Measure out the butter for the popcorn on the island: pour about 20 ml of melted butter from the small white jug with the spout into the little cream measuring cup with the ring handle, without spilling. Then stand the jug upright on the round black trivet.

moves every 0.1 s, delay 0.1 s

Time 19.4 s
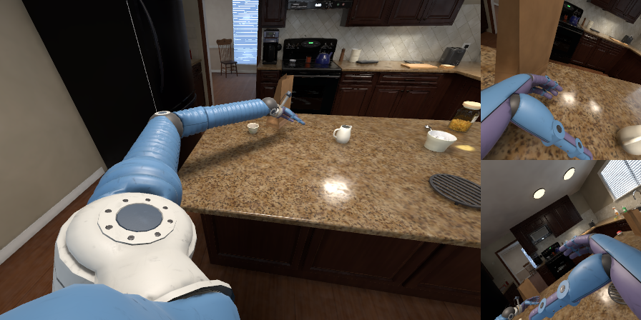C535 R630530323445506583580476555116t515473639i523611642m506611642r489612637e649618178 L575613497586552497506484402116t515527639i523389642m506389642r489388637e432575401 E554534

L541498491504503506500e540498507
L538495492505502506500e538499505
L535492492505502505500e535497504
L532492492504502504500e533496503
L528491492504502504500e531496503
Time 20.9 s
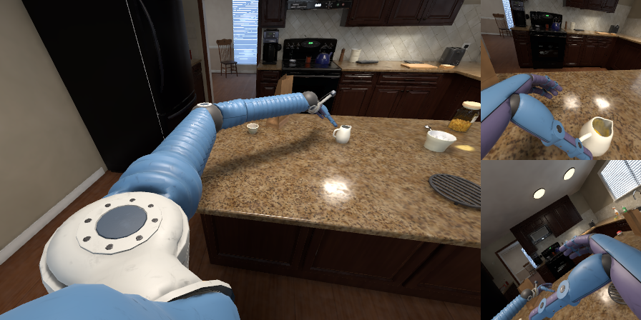C535 R629530324445506583580476555116t515473639i523611642m506611642r489612637e649618178 L611609490574567498498500400116t515527639i523389642m506389642r489388637e464569405 E554534

L501502486500498500500
L503507474500496500500t500499501i500502500m500502500r500502500
L510513473500496500500t500496502i500505500m500505500r500505500
L518518479500497500500t500493502i500508500m500508500r500508500
L525522486t500491502i500510500m500510500r500510500e525512497
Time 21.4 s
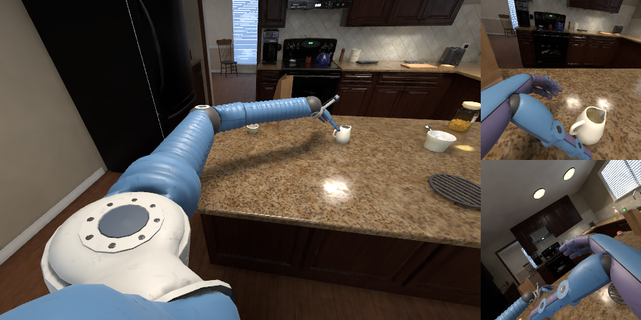C535 R629529324445506583580476555116t515473639i523611642m506611642r489612637e649618178 L615614482574567502503500400116t515524640i523393642m506393642r490392637e464573405 E554534

L526524494500499500500t500489501i500510500m500510500r500510500e532512497
L524519498t500490501m500506500r500505500e531511496
L520516499t500485502i500509500m500506500r500504500
L514511499t500500498i500501500m500502500r500502500
L510508499
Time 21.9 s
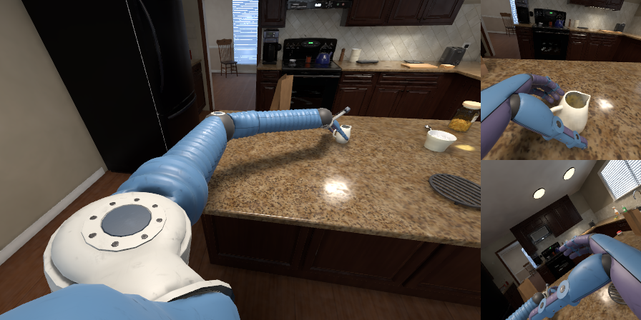C535 R629530324445506583580476555116t515473639i523611642m506611642r489612637e648618178 L627626480574567502504500400083t515505643i523408642m506406642r490404637e476578403 E554534

L505502499m500499500
L502499498t500502500
hold
Lt500498501i500502500m500502500r500502500
Lt500494498i500505500m500505500r500505500
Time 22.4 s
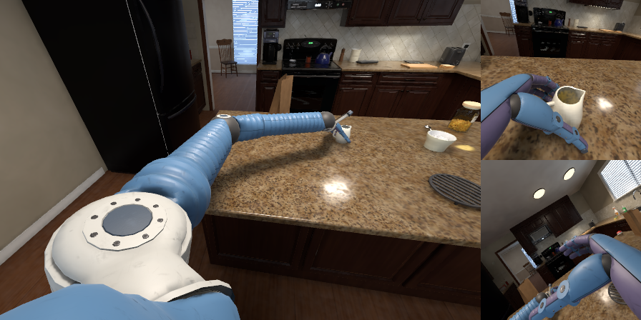C535 R629530324445506583580476555116t515473639i523611642m506611642r489612637e648618178 L629628480574567503504500400091t515511644i523405642m506405642r490404637e478579403 E554534

Li500505500m500505500r500505500
Li500505500m500505500r500505500
Lt500500499i500505500m500505500r500505500
Li500505500m500505500r500505500
Lt500496499i500505500m500505500r500505500
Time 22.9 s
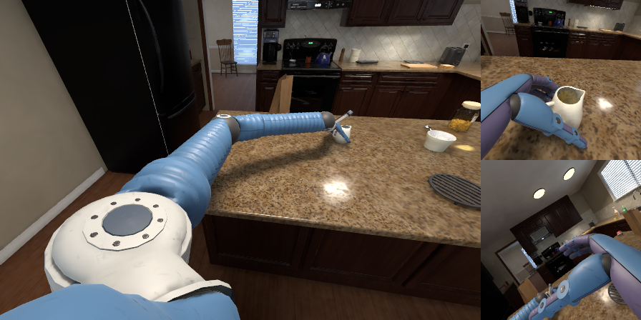C535 R629530324445506583580476555116t515473639i523611642m506611642r489612637e648618178 L629628480574567503504500400082t515510643i523412642m506413642r490412637e478579403 E554534

Lt500501500i500505500m500501500r500505500
Li500505500r500505500
Lt500492502i500503499m500502499
Lt501475506i499510499m500506499
Lt501460506i498518497m500511498r500505499
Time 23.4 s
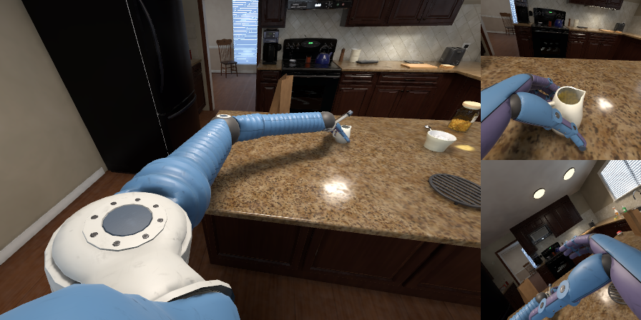C535 R629530324445506583580476555116t515473639i523611642m506611642r489612637e648618178 L629628480574567503504500400078t515510641i523418642m506414642r490419637e478579403 E554534

Lt501458504i498522496m500513498r500507499
Lt500463502i498524495m500515497
Lr500508499
Lt500466502
hold
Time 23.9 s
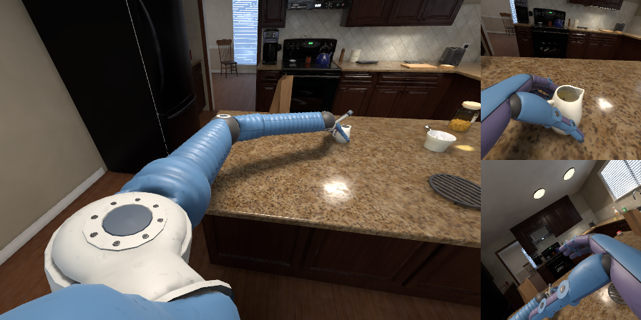C535 R629530324445506583580476555116t515473639i523611642m506611642r489612637e649618178 L629627480574567503504500400070t516500644i523417642m506414642r489418638e478579403 E554534

L499497499
L495491500
L489482501500500501500
L483470502500500503500
L478463501500500504500t499467502r501508498e485480504
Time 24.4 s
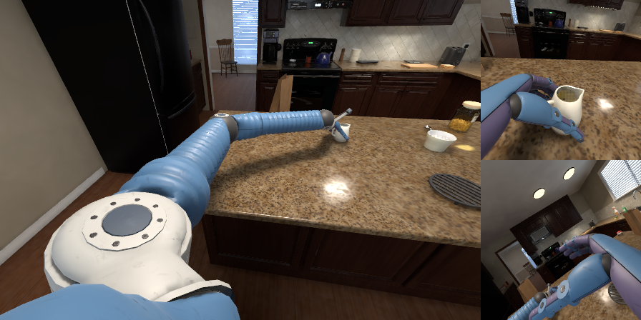C535 R629530324445506583580476555116t515473639i523611642m506611642r489612637e648618178 L625623481573568503504500400069t515499645i523417642m505414642r489418638e474576404 E554534

L468462500500500505500
L458466498500500506500
L451476495500499507500
L448484491499499507500e459489500
L446491489499500508500e457490498
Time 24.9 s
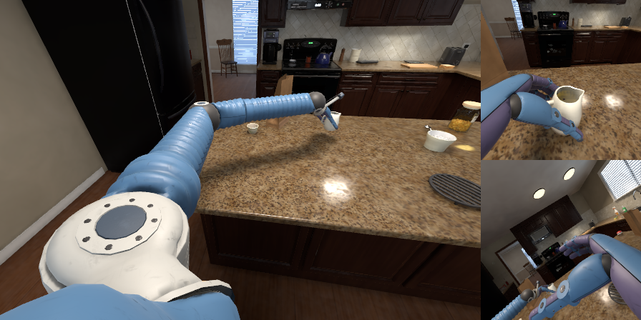C535 R629529324445506583580476555116t515473639i523611642m506611642r489612637e649618178 L605608481566575504506501400067t514498646i523417642m505414642r489418638e454566406 E554534

L445495489500500508500e459491497
L446498488499500508500e459492495
L446498489499500508500e459492493
L445499494499500508500
L445499499500500508500t501470501r501508499
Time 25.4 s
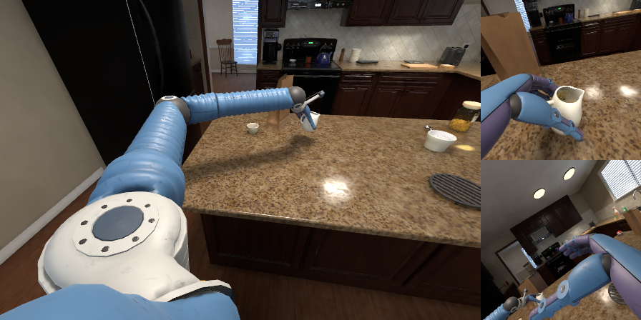C535 R629529324445506583580476555116t515473639i523611642m506611642r489612637e649617178 L578607476556583504506501400067t514498646i523417642m505414642r489418638e434562403 E554534

L445500505500500509500
L446500510499500509500
L449499515499500508500
L450499520500499508500t502469502m500514497
L452499525500499508500
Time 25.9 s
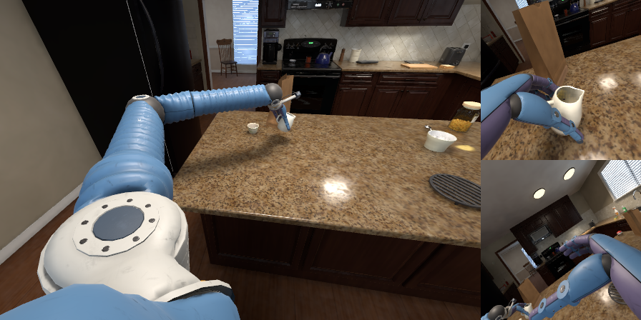C535 R630529324445506583580476555116t515473639i523611642m506611642r489612637e649617178 L546609481542591504507501400070t514501644i523418642m506414642r489418638e414559397 E554534

L454498528500499508500
L454498529500499508500
L454499529500499508500e494496498
L453499528500500508500
L452498526500500507500
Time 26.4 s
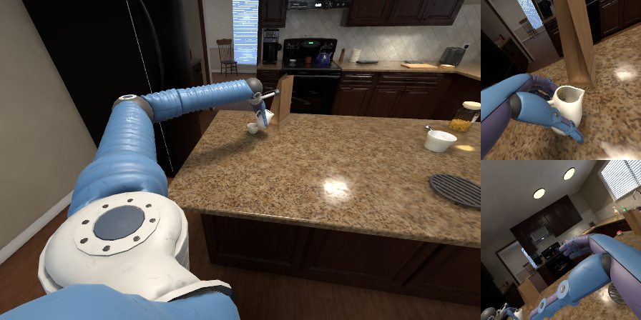C535 R630529324445506583580476555116t515473639i523611642m506611642r489612637e649618178 L520611497528596504508501400070t514501644i523418642m505414642r489418638e408558394 E554534

L451499521500499508500t501469502
L451499517501499508500
L457499511501499507500
L466499507500499505500
L481498502
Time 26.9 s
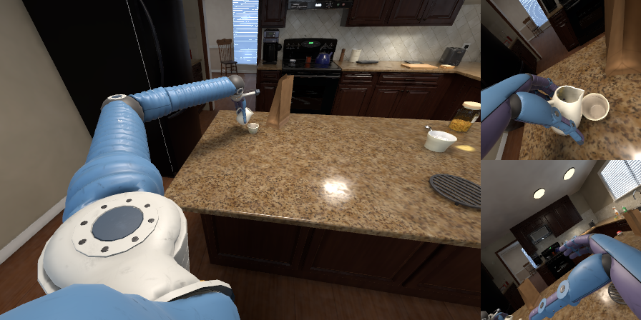C535 R630529323445506583580476555116t515473639i523611642m506611642r489612637e649618177 L495612507515599504509502400071t514502643i523418642m505414642r489418638e402557391 E554534

hold
L500497498501500501500
hold
hold
hold
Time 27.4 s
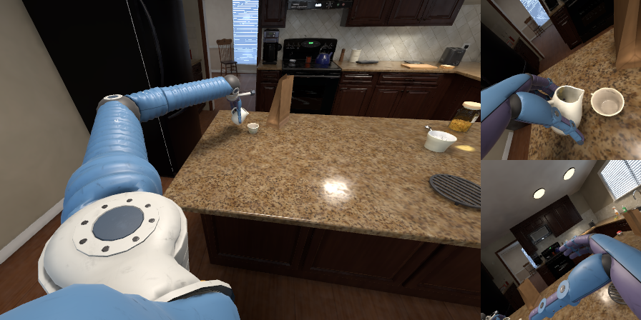C535 R630530323445506583580476555116t515473639i523611642m506611642r489612637e649618177 L492612508513599504509503400071t514502643i523418642m505414642r489418638e401557391 E554534

hold
L500497499
hold
L501497498499500502500
L502498498499500507500
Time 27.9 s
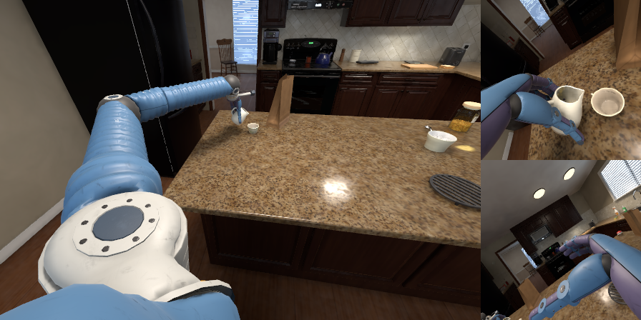C535 R630529323445506583580476555116t515473639i523611642m506611642r489612637e649618177 L492612508513599504509503400071t514502643i523418642m505414642r489418638e402557391 E554534

L505500498500500512500t501469503i498523495m500513498
L507502498499499516500
L508502498499499518500
L507501498499500518500
L505500498499500518500e530500512
